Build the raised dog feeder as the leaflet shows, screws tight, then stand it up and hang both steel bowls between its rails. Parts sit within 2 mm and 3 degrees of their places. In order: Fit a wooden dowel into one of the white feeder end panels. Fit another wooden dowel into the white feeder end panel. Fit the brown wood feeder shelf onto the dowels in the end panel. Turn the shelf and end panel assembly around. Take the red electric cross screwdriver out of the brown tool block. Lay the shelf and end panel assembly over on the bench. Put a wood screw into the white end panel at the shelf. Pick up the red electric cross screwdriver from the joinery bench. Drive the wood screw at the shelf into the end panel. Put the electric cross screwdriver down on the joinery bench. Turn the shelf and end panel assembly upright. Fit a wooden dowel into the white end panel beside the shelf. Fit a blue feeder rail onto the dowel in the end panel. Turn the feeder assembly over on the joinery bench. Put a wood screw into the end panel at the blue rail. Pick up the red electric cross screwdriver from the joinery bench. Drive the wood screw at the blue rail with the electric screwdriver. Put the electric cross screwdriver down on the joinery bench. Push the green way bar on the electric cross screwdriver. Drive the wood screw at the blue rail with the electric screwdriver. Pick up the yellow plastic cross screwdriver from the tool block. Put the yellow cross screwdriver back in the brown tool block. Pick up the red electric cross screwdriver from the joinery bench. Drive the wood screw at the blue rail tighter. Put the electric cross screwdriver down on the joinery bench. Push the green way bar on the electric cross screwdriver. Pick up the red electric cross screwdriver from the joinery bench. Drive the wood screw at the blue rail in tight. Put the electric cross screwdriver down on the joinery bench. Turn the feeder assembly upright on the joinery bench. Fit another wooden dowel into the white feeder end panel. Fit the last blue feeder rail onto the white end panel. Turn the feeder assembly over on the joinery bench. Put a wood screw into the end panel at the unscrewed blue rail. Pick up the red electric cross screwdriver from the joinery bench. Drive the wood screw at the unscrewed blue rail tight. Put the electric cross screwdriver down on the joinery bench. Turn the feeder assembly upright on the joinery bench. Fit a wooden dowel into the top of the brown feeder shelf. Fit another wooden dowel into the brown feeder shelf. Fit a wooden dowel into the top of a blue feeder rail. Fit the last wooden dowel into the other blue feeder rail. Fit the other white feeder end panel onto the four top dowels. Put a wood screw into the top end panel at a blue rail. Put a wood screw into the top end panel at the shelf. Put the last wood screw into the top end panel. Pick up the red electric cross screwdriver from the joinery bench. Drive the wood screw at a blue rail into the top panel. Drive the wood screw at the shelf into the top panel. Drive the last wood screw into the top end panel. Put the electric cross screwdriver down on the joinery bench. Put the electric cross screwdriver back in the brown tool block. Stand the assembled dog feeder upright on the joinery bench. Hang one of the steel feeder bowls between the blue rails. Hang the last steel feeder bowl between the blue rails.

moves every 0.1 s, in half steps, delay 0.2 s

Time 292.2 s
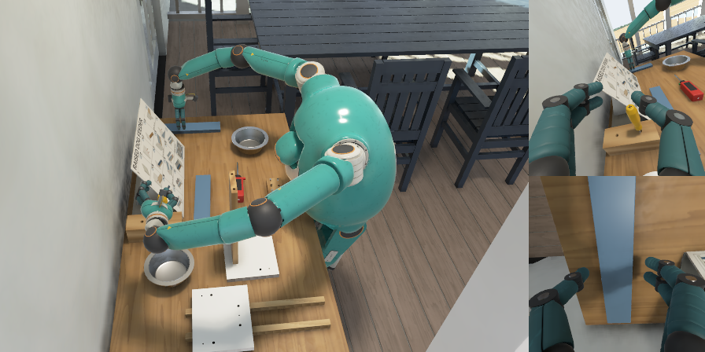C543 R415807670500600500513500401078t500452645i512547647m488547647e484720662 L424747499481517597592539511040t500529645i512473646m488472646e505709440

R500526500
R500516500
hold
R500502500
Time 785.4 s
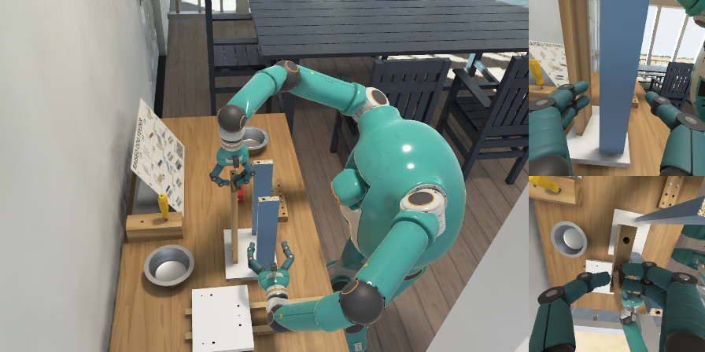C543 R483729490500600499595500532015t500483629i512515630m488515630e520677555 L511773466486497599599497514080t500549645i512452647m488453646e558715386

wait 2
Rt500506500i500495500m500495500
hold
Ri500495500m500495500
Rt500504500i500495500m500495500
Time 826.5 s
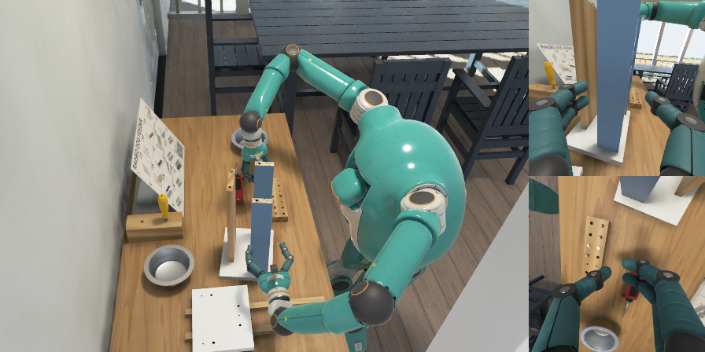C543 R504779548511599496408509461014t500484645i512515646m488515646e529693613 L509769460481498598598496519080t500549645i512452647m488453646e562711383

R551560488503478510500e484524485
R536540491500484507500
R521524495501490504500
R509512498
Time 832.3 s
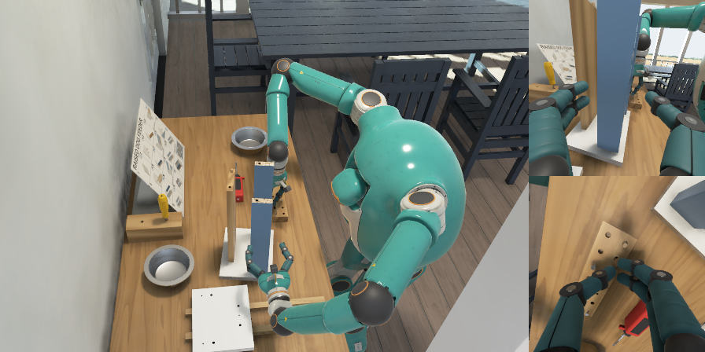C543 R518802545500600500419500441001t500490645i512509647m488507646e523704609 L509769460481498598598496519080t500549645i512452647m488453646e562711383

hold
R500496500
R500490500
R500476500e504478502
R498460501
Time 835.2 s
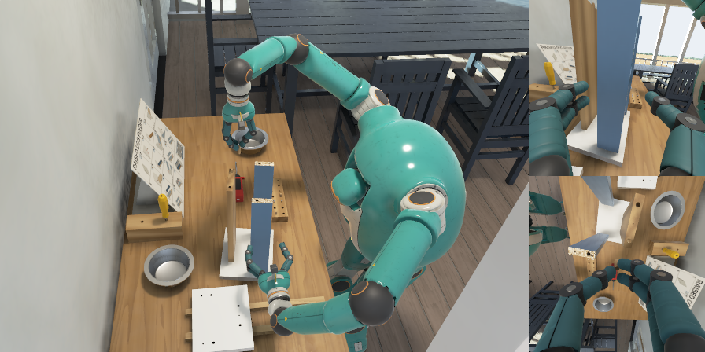C543 R487709508501600500402501481001t500490645i512509647m488507646e527664573 L509769460481498598598496519080t500549645i512452647m488453646e562711383

R490516425498520501500
R494528448498514501500
R495532474498508501500
R498526491
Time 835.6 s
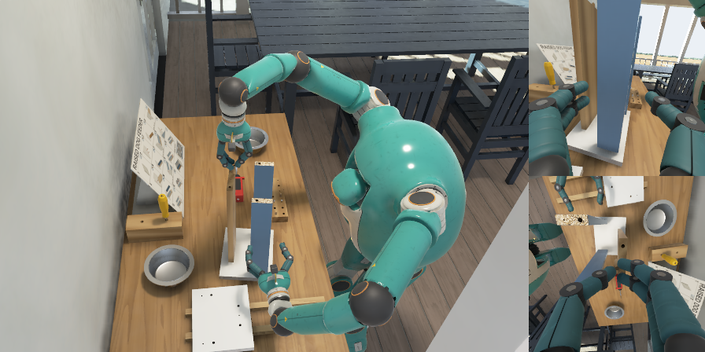C543 R484711490501600500400501498001t500490645i512509647m488507646e526667552 L509769460481498598598496519080t500549645i512452647m488453646e562711383

R500514500
R498506501
hold
hold
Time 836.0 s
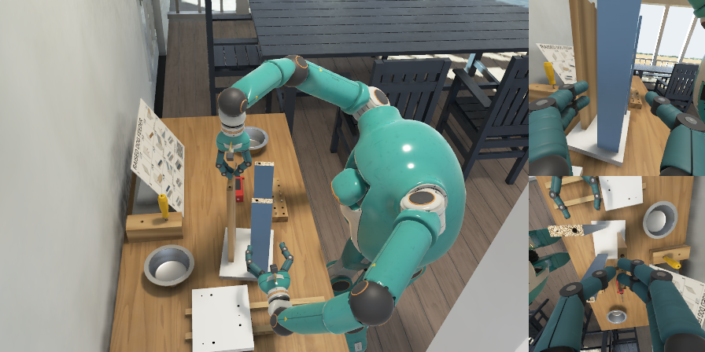C543 R484716488500600500400500500001t500490645i512509647m488507646e525670550 L509769460481498598598496519080t500549645i512452647m488453646e562711383

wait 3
R500504500
R497510500500500503500
R492516499498500504500
R490518500498500504500
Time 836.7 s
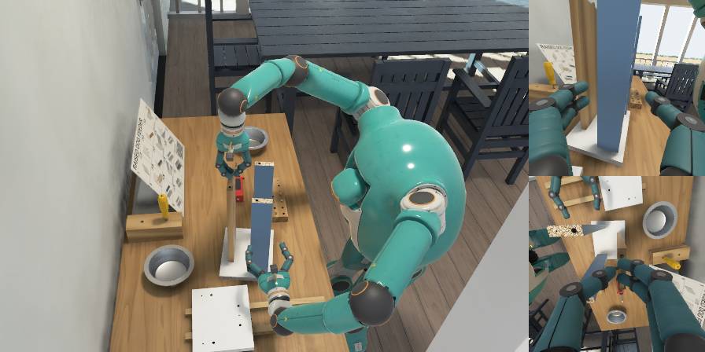C543 R484716488500600500400500500001t500490645i512509647m488507646e525670550 L509769460481498598598496519080t500549645i512452647m488453646e562711383

R493516500
R494510499498500501500
R497506500
hold
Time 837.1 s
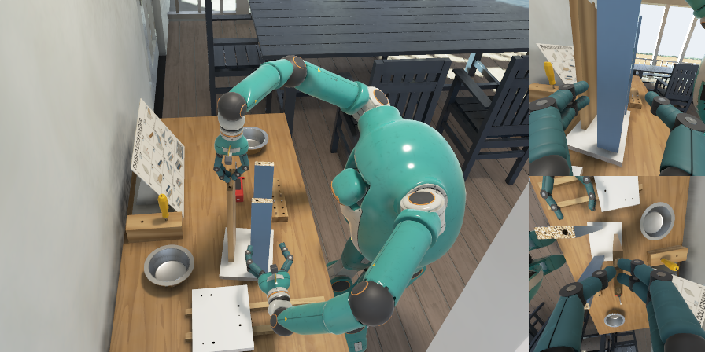C543 R482720488497600498400497500001t500490645i512509647m488507646e523671551 L509769460481498598598496519080t500549645i512452647m488453646e562711383

hold
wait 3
R498502501
R500504503
R500506503
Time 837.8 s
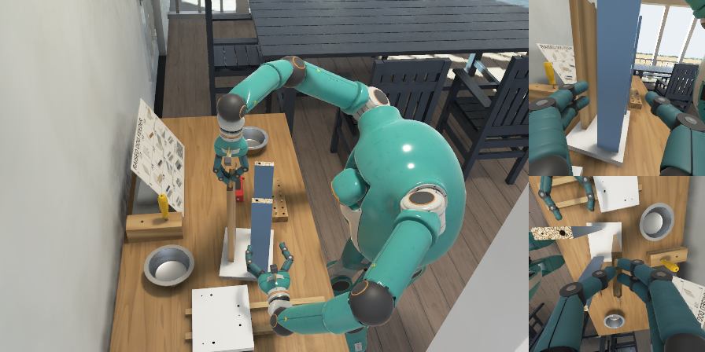C543 R482720488497600498400497500001t500490645i512509647m488507646e523671552 L509769460481498598598496519080t500549645i512452647m488453646e562711383

R500506503
hold
R500504500
hold
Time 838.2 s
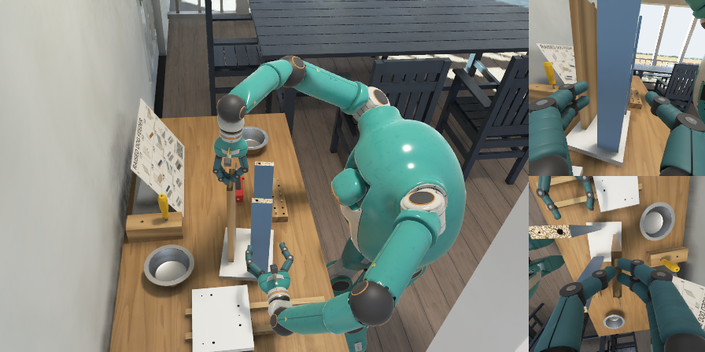C543 R482722488497600498400497500001t500490645i512509647m488507646e523672553 L509769460481498598598496519080t500549645i512452647m488453646e562711383

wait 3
Ri500499500
Rt500501500i500499500
Rt500498500i500502500m500502500
Rt500497500i500503500m500503500
Rt500495500i500504500m500505500
Rt500492500i500508499m500509500
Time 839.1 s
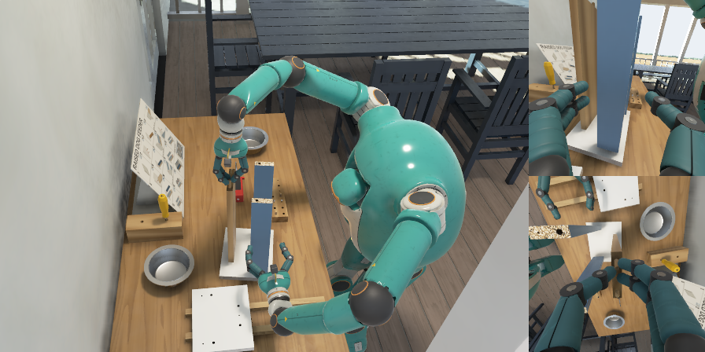C543 R482722488497600498400497500001t500490645i512510648m488507646e523672553 L509769460481498598598496519080t500549645i512452647m488453646e562711383

Rt500485500i500515499m500516500
Rt500480500i500520499m500521500
hold
Ri500509500
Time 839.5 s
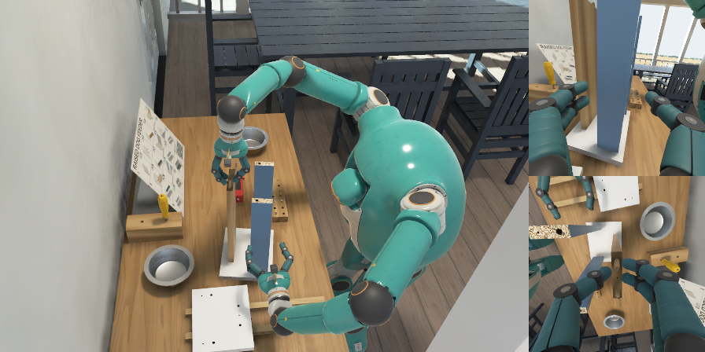C543 R482722488497600498400497500025t500478646i512521647m488519646e523672553 L509769460481498598598496519080t500549645i512452647m488453646e562711383

hold
hold
hold
hold
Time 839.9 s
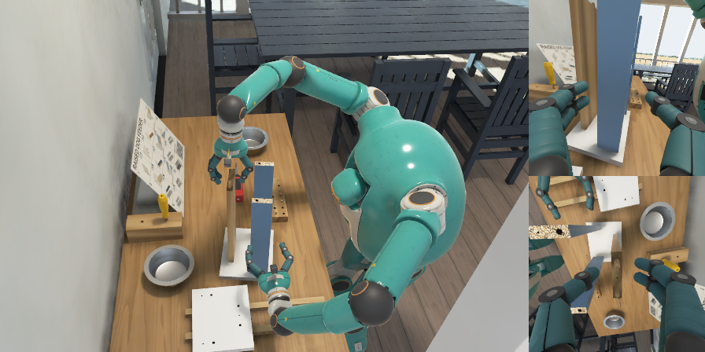C543 R482722488497600498400497500050t500466646i512533647m488533646e523672553 L509769460481498598598496519080t500549645i512452647m488453646e562711383

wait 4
R500506497
R501516494502502499500
R501530494502504496500e498508487
R500546493504504495500
R501558494
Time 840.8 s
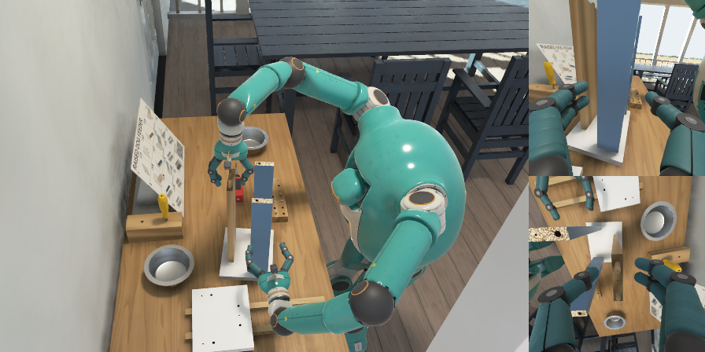C543 R482724487498600499400498501050t500466646i512533647m488533646e523673552 L509769460481498598598496519080t500549645i512452647m488453646e562711383

R500570497502502499500
R500562500
R500552500
R500538500
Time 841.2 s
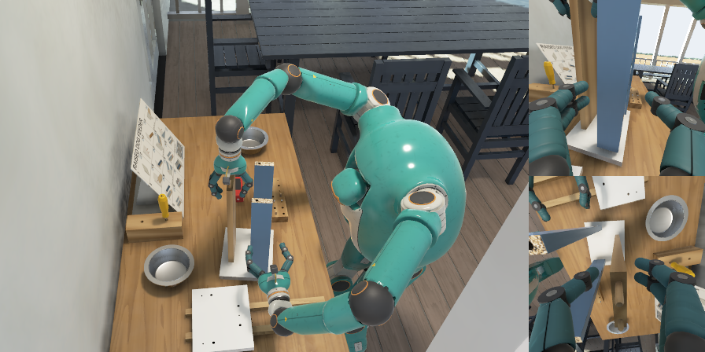C543 R482737487500600500400500503050t500466646i512533647m488533646e521677551 L509769460481498598598496519080t500549645i512452647m488453646e562711383

R500524500
R500512500
hold
hold
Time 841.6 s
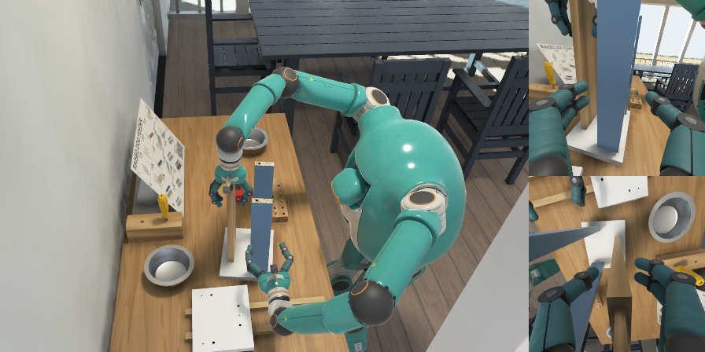C543 R482744487500600500400500503050t500466646i512533647m488533646e519681552 L509769460481498598598496519080t500549645i512452647m488453646e562711383

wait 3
R500502500
R500504500
R500508500
R500510500
R500512500
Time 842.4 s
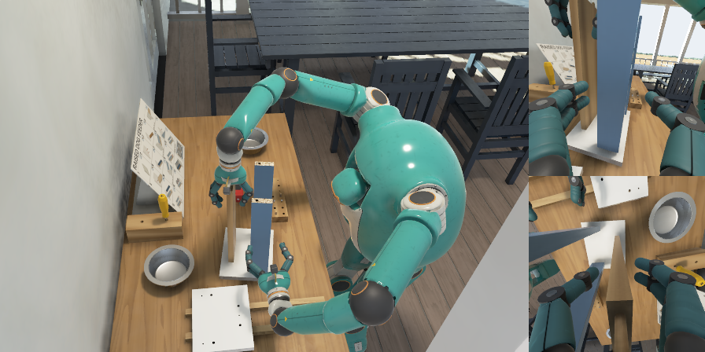C543 R482745487500600500400500503050t500466646i512533647m488533646e519681552 L509769460481498598598496519080t500549645i512452647m488453646e562711383

R500514500
R500518500
R500520500
R501522502
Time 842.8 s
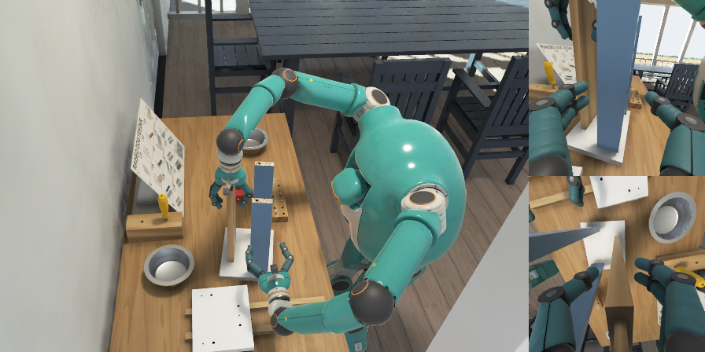C543 R482746486500600500400500503050t500466646i512533647m488533646e519682552 L509769460481498598598496519080t500549645i512452647m488453646e562711383

R501526502
R500528500
R500530500
R501532502
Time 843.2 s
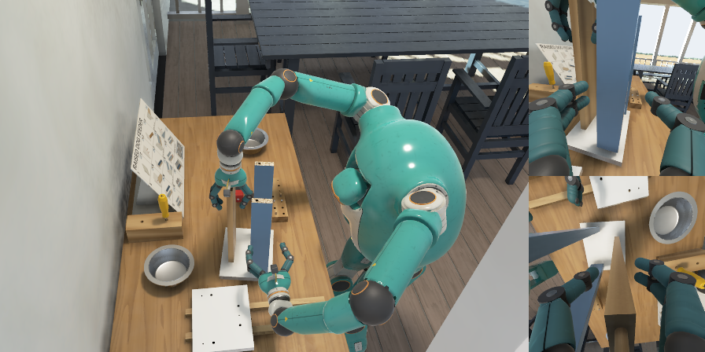C543 R482748486499600500400499503050t500466646i512533647m488533646e518682552 L509769460481498598598496519080t500549645i512452647m488453646e562711383

R500536503
R500538503
R500540503
R500542503
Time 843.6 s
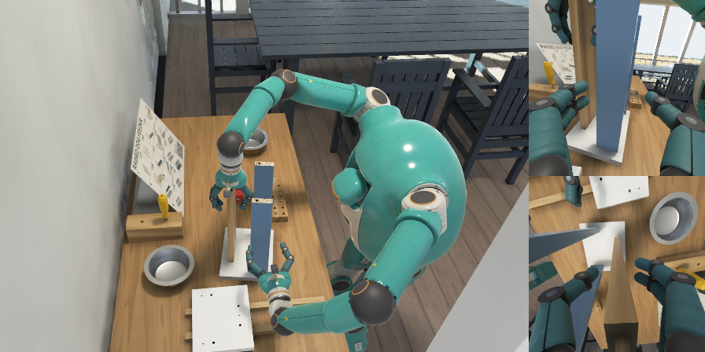C543 R482749486499600499400499503050t500466646i512533647m488533646e518683552 L510769460481498598598496519080t500549645i512452647m488453646e562711383

R500544503
hold
hold
hold
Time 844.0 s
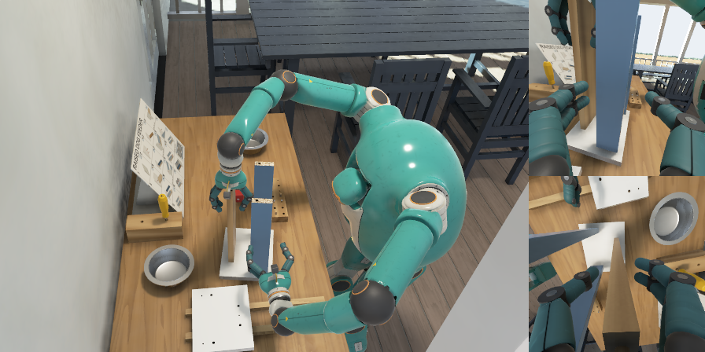C543 R482750486499600499400499503050t500466646i512533647m488533646e518684552 L510769461481498598598496519080t500549645i512452647m488453646e562711383

R500520503
R500494503
R500448503e512470496
R500398500e522450493
R503372500e527448485
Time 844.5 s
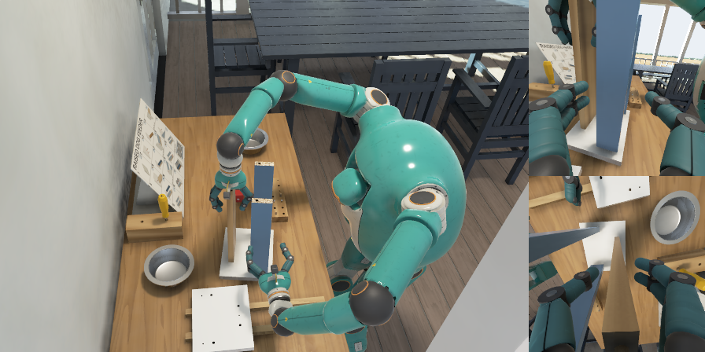C543 R482749486500600500400500503050t500466646i512533647m488533646e518684552 L509769460481498598598496519080t500549645i512452647m488453646e562712383

R503382500e526458478
R500410500
R499444498
R499474498
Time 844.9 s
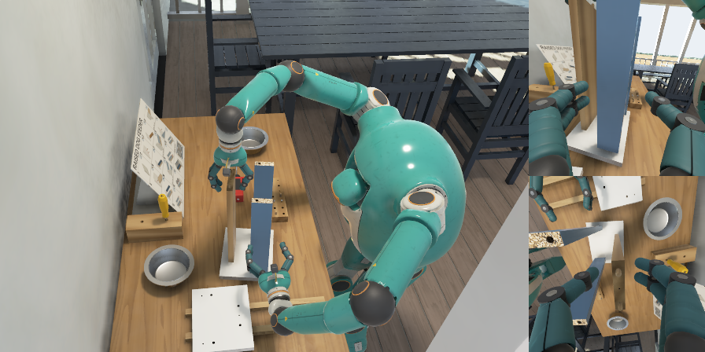C543 R482725487499600500400499503050t500466646i512533647m488533646e523673549 L509768460481498598598497519080t500549645i512452647m488453646e562711383

hold
hold
hold
hold
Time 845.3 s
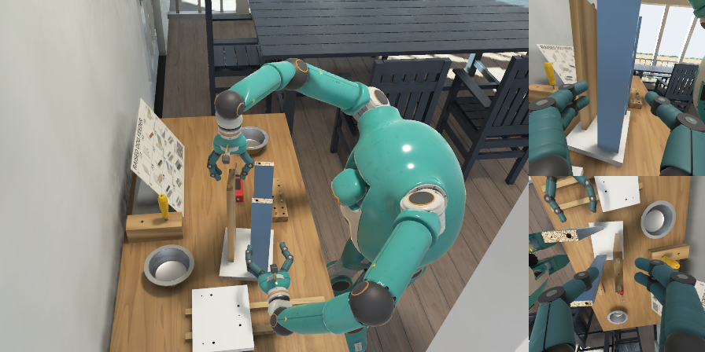C543 R482717487500600500400500503050t500466646i512533647m488533646e525671547 L509768460481498598598496519080t500549645i512452647m488453646e562711383

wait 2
R498504501
hold
R499504498
hold
R500502500
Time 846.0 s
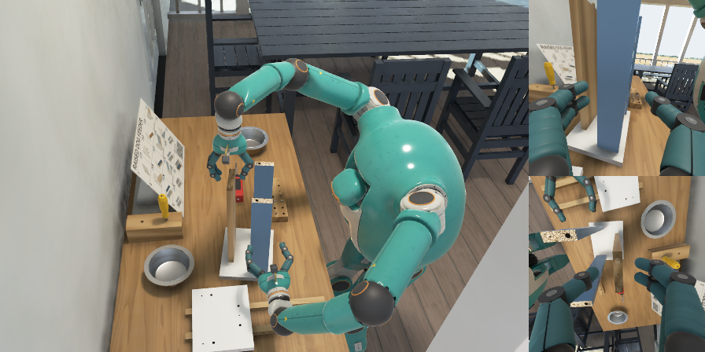C543 R482717487500600500400500503050t500466646i512533647m488533646e525671547 L509769460481498598598496519080t500549645i512452647m488453646e562711383

R503502510499502498500t500508500i500492500m500492500
R507502527499504498500t500512500i500488500m500488500
R513500555500506500500t500512500i500488500m500488500
R521498586500510500500t500512500i500488500m500489500
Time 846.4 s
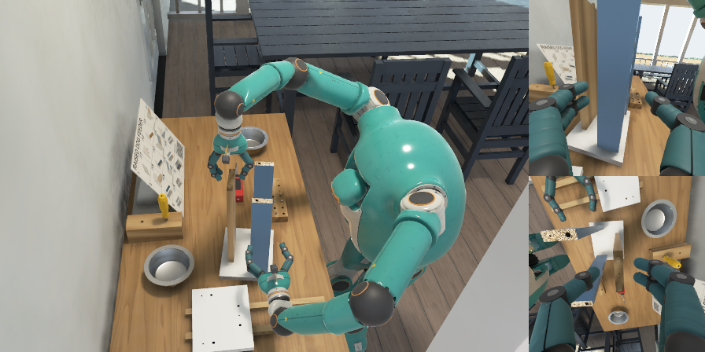C543 R482718488500600500400500504043t500469646i512530647m488529646e525671548 L509769460481498598598496519080t500549645i512452647m488453646e562711383

R529498608499514498500t500509497i500493498m500493498
R532498618499516498500t500503500i500497500m500498500e523476629
R532502615499514498500t500508497i500494498m500495498
R534510611499514498500t500519492i500485495m500486495
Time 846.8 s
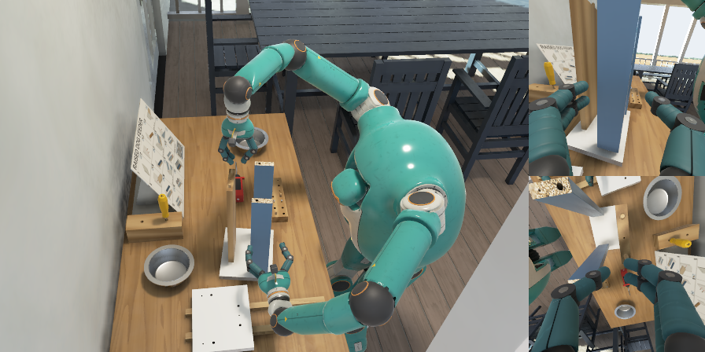C543 R487717507500600499401500512017t500483644i512517646m488517646e525667569 L509769460481498598598496519080t500549645i512452647m488453646e562711383

R537532597500514497500t500501500i500499500m500499500
R538558576502512499500t500508497i500493498m500493498
R541584559502510499500t500489505i500507503m500506503e519522566
R543600548502508499500m500505503e516524555
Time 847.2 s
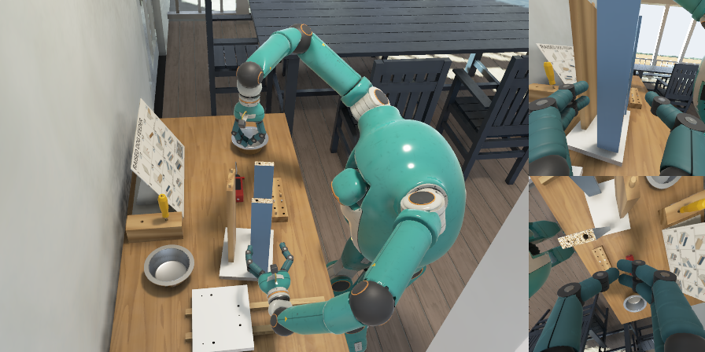C543 R495722530500600498403500523001t500492641i512510644m488511644e531665593 L509769460481498598598496519080t500549645i512452647m488453646e562711383

R544608542500506500500e511530549
R544612540500506500500i500503501e508534544
R545610541502508499500e504538539
R545608541500508500500e506536535
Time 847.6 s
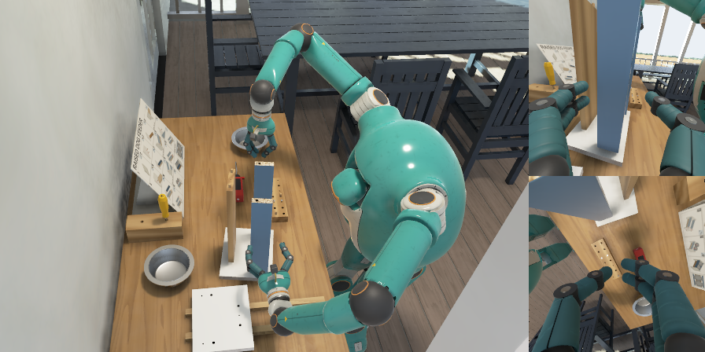C543 R504744540500600499404500528013t500485645i512514646m488515647e535671607 L509769460481498598598496519080t500549645i512452647m488453646e562711383

R544612542499508498500e502540530
R542608541500508500500e500540527
R545610541500508500500e498546524
R544606540500506500500e497548522
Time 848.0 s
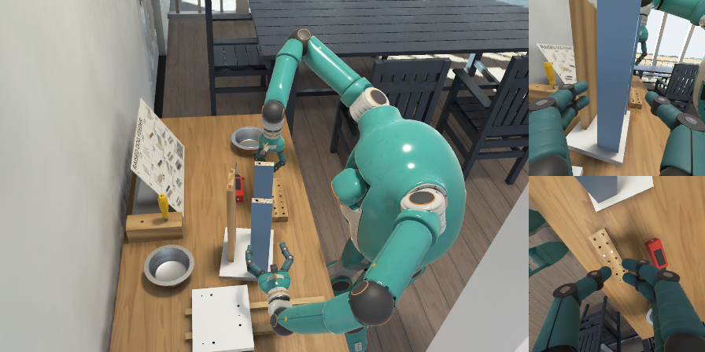C543 R514767549500600499406500534014t500484645i512515646m488516647e536679614 L509769460481498598598496519080t500549645i512452647m488453646e562711383

R540596538500506500500e495544514
R534580532500506500500
R524558522
R515536514500502500500
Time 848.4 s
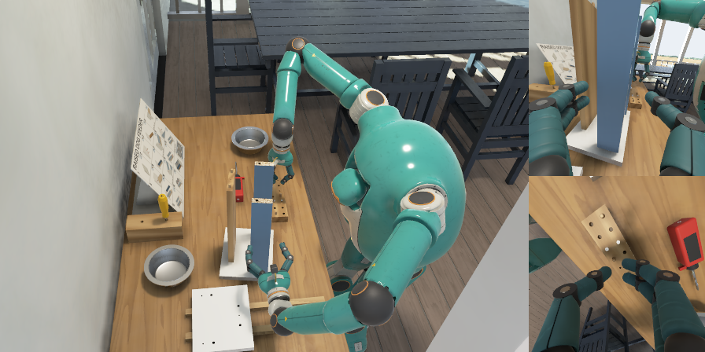C543 R523789557500600500408500539014t500484645i512515646m488516647e535689619 L509769460481498598598496519080t500549645i512452647m488453646e562711383

R508520507
R502508503
hold
R500500500
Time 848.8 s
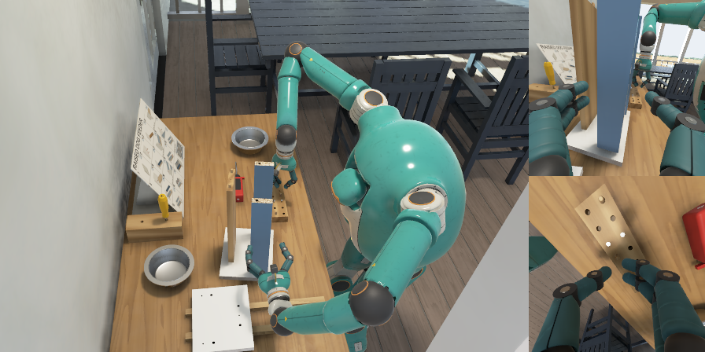C543 R525797560500600500408500540014t500484645i512515646m488516647e534694620 L509769460481498598598496519080t500549645i512452647m488453646e562711383

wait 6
R501498502
hold
hold
hold
R500506500
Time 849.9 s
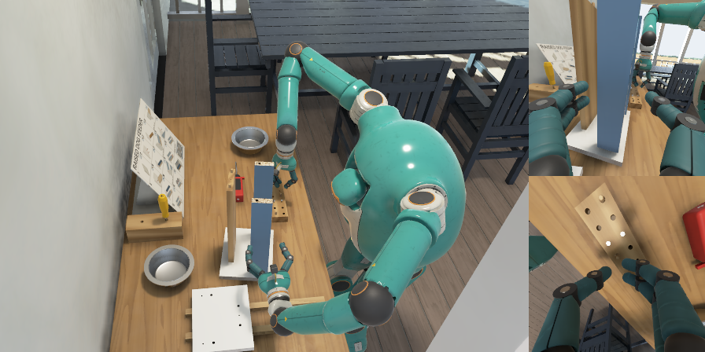C543 R526796560500600500408500540014t500484645i512515646m488516647e535694621 L509769460481498598598496519080t500549645i512452647m488453646e562711383

R500516500
R500528503501502502500
R500536503
R501532502
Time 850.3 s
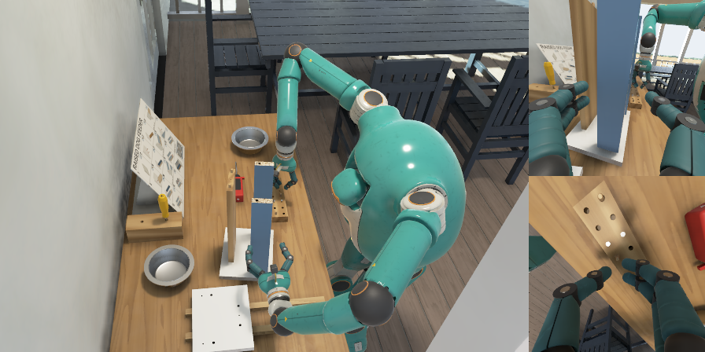C543 R526799560500600500408500540014t500484645i512515646m488516647e534695620 L509769460481498598598496519080t500549645i512452647m488453646e562711383

R501524502
R500514500
R500506500
R500502500
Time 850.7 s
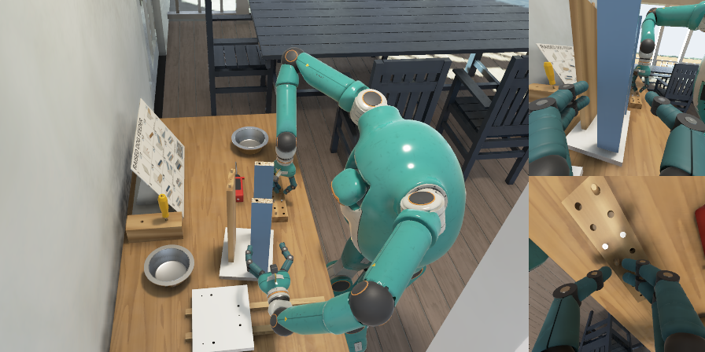C543 R526805561500600500409500541014t500484645i512515646m488516647e532699619 L509769460481498598598496519080t500549645i512452647m488453646e562711383

hold
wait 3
R500502500
hold
R500506500
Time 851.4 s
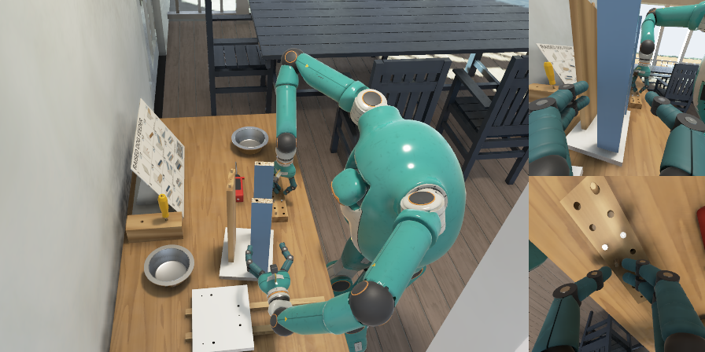C543 R526805561499600500409499541014t500484645i512515646m488516647e531700619 L509769460481498598598496519080t500549645i512452647m488453646e562711383

R499508498
R499508498
R500508500
R500506500
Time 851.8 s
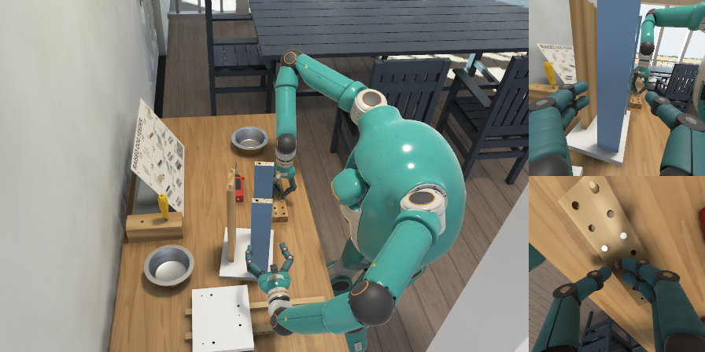C543 R526807561500600500409500541014t500484645i512515646m488516647e531701619 L509769460481498598598496519080t500549645i512452647m488453646e562711383

R500504500
hold
hold
hold
